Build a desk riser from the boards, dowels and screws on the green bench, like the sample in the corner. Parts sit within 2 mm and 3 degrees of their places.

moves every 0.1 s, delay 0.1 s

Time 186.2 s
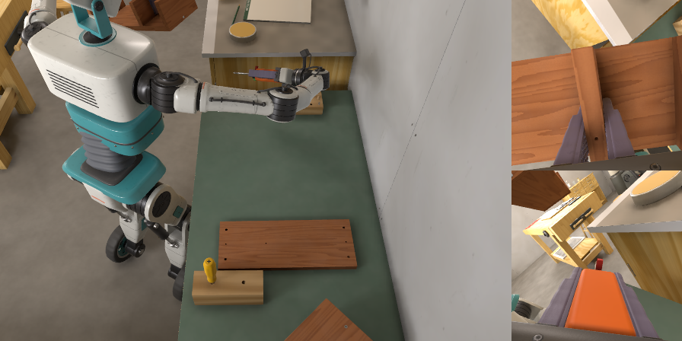C552 R494757566417529548554564555042e514709473 L407714598526596487583471452017e321681609

hold
hold
L499496499
R502499500499500499500
R507500501497500495500
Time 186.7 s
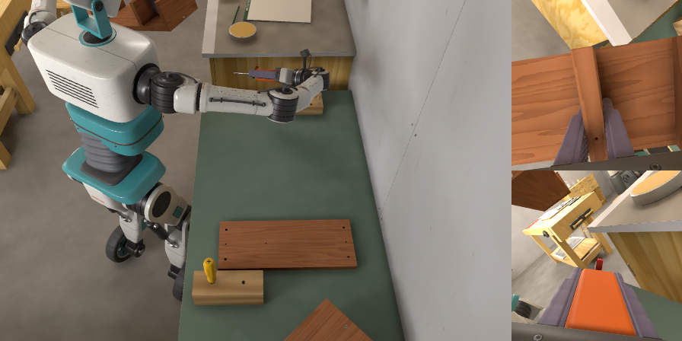C552 R494757566417529548554564555042e514709473 L407714598526596487583471452017e322681609

R513500503495500491500
R522500505492500486500
R529501506489500481500
R533501507487501479500
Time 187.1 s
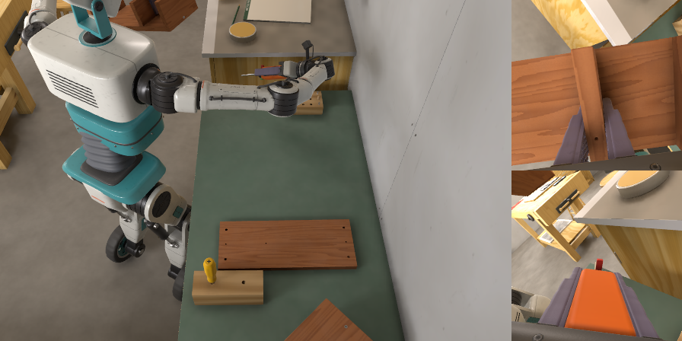C552 R501758567423547544564559549042e514706475 L407715598526596487583471452017e322681609

R533501507487501479500
R534501506487501479500
R535501506487501478500
R535499506487501478500
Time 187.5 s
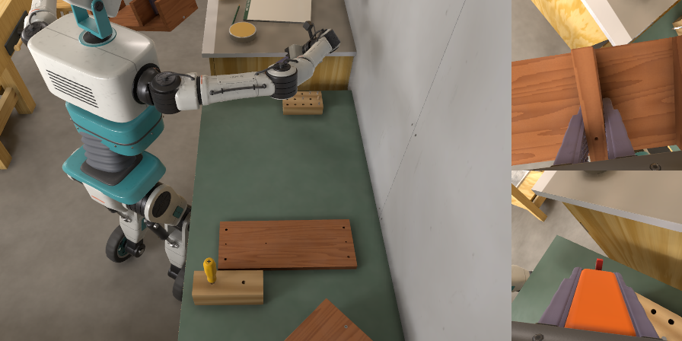C552 R516759571444576532582544537042e514698484 L407715598526596487583471452017e322681609

R535498506487501478500
R536499506488501478500
R536498506488501479500
R535497505488501479500
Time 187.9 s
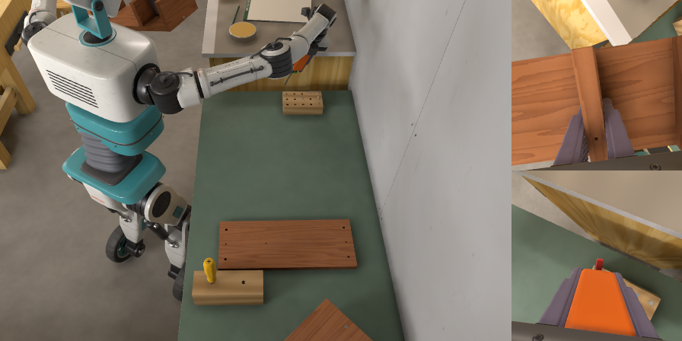C552 R532759573473595516593522529042e511690497 L407715598526596487583471452017e322681609

R532497505489500480500
R524497503492500485500
R515498502495500491500
R507499500497500495500
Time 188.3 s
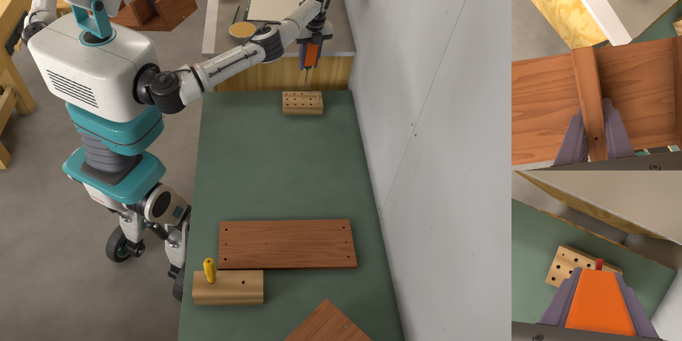C552 R545757575498600502596502527042e504687511 L407715598526596487583471452017e322681609

hold
hold
hold
R500499500501500501500
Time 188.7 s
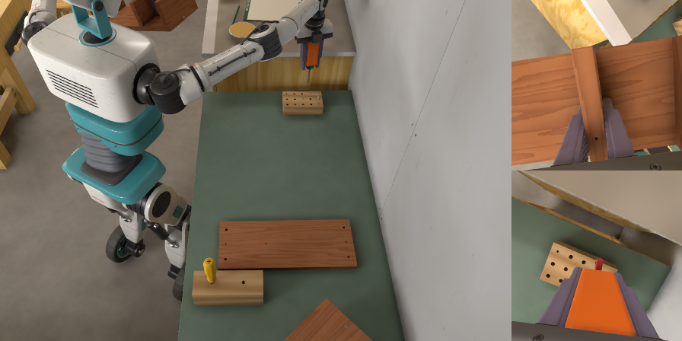C552 R546757576501600500596499527042e503687513 L407714598526596487583471452017e322681609

R500499499
R502501494
R506504487
R506505487501500501500
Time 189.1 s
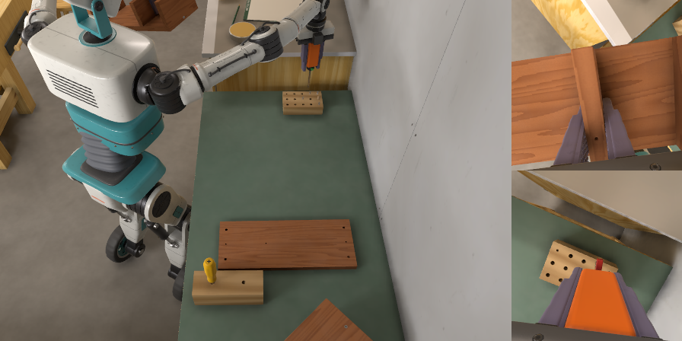C552 R547758574500600501596500527042e504687512 L407715598526596487583471452017e322681609

R503504493
R500504499
R499505500
R499508500
